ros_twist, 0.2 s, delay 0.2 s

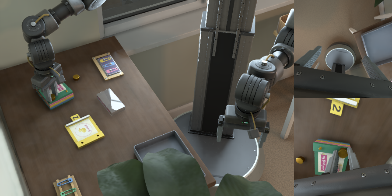R 324 -603 58, 0 0 -100, 94 -34 0, 24. L 508 65 179, 0 0 -100, 0 -100 0, 110. Base. Camera 1330 -50 1181, -68 -13 -72, -19 98 -1

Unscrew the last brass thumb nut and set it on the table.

right_twist: {linear: {x: 0.001, y: 0.001, z: 0.012}, angular: {x: 0.01, y: -0.04, z: 0.03}}
right_gripper: {position: 0.040}
left_twist: {linear: {x: 0.000, y: 0.000, z: 0.000}, angular: {x: 0.00, y: 0.00, z: 0.00}}
left_gripper: {position: 0.110}
cmd_vel: {linear: {x: 0.000, y: 0.000}, angular: {z: 0.00}}
